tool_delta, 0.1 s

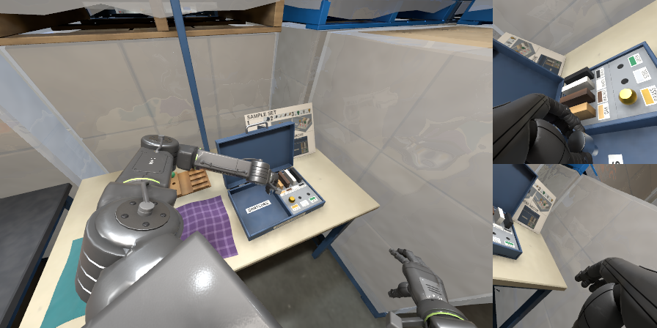R 374 489 107, 17 92 35, 37 -39 84, 81, tips 13 -10 103, 18 89 104, 3 90 105, -11 90 102, -24 88 86. L 101 562 428, 0 100 0, -57 0 -82, 19, tips 13 -22 104, 21 -55 105, 5 -54 105, -8 -35 47, -18 -35 43. Base. Head 43 44. Camera 1492, 0 70 72, 100 0 0

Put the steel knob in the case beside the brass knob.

R500500500500500500500t500500500r500500500l500500500 L551455502501500500485t501488497i498505499m500507497r500501500l500500500 B500500500
